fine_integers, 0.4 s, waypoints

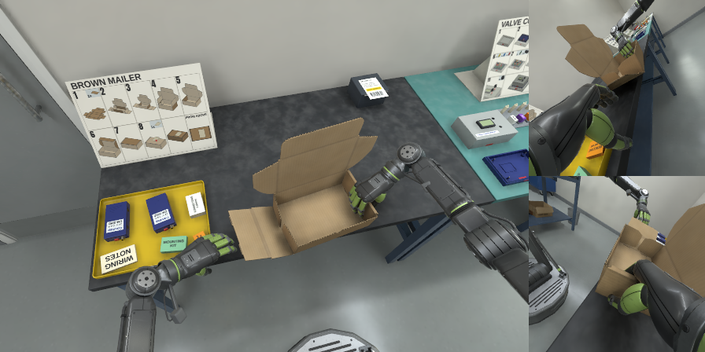R 516 -134 22, -25 15 -96, -11 98 18, 5, tips 18 36 124, 21 55 125, 4 56 124, -13 55 122, -28 61 109. L 462 326 46, 18 -36 -92, -39 83 -40, 80, tips 15 1 124, 21 -95 125, 4 -94 125, -12 -95 122, -27 -95 106. Base. Camera 198 252 848, 53 -11 -84, -22 -97 -1
51552,-13402,2200,1924,-28840,-2457,458,1759,3581,12364,2080,5511,12463,419,5566,12444,-1290,5545,12221,-2797,6051,10857,46209,32607,4596,-6607,29129,-6113,8005,1462,84,12431,2116,-9453,12514,396,-9388,12523,-1243,-9469,12167,-2737,-9539,10643,0,0,0

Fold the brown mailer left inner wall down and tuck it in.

51012,-13535,721,1650,-28401,-2381,0,1673,5158,11774,2077,4851,12239,431,5363,12320,-1248,5222,12101,-2711,6045,10852,47004,29206,8094,-6407,29213,-6126,7966,1484,99,12450,2111,-9531,12522,364,-9403,12526,-1247,-9452,12168,-2724,-9531,10646,-3,9,-1
